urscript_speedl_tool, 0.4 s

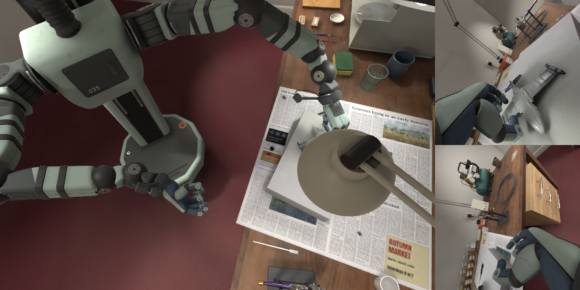R -79 605 138, 98 -14 12, 18 70 -69, 14, tips 14 21 91, 14 58 92, 5 37 62, -8 33 56. L 310 703 353, 15 96 -22, -32 25 91, 16, tips 13 -19 91, 14 -59 92, 5 -37 58, -8 -35 51. Camera 1522, -8 90 43, 100 9 0

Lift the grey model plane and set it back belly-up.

speedl(in_tool([0.000, 0.000, 0.000, 0.00, 0.00, 0.00]), a=5) # right
rq_move(210) # right
set_thumb([0.000, 0.000, 0.000]) # right
set_index([0.000, 0.000, 0.000]) # right
set_middle([0.000, 0.000, 0.000]) # right
set_ring([0.000, 0.000, 0.000]) # right
speedl(in_tool([0.000, 0.000, 0.000, 0.00, 0.00, 0.00]), a=5) # left
rq_move(180) # left
set_thumb([0.000, 0.005, 0.000]) # left
set_index([0.000, -0.005, -0.001]) # left
set_middle([0.000, 0.000, 0.007]) # left
set_ring([0.000, 0.001, 0.007]) # left
